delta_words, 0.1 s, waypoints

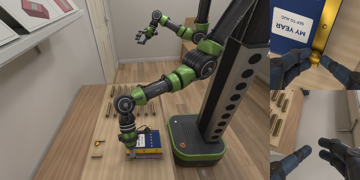R 2 325 993, -70 21 -68, -15 -98 -15, 11, tips 0 -14 145, 12 14 147, -12 14 147. L -57 574 311, -1 100 8, 20 8 -98, 12, tips 0 16 145, 12 -13 147, -12 -13 146. Base. Camera 1452, -4 62 79, 100 7 0

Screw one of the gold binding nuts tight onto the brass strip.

R right 0 ccw 1t500500500i500500500m500499500 L left 2 tipnear 1 cw 43 close 12t500493497i500507498m500505498 B500500500
